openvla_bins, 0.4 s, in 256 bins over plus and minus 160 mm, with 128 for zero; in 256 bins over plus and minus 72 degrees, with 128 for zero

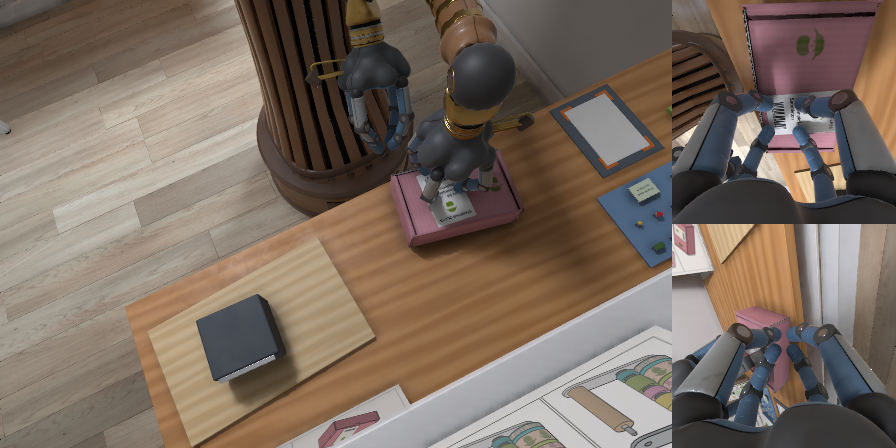R 94 -163 806, 20 86 46, 61 -48 63, 18, tips 0 -19 179, 19 0 179, 0 19 179, -19 0 179. L 204 -89 781, 7 34 94, 84 49 -24, 49, tips 0 34 178, 34 0 179, 0 -35 179, -34 -1 178. Base. Camera 1601, -7 -33 -94

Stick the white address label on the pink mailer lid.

95 132 98 139 125 128 24 128 128 128 128 128 128 128 128 128 128 128 128 128 129 131 128 128 128 66 128 128 128 128 128 128 128 128 128 128 128 128 128 128 128
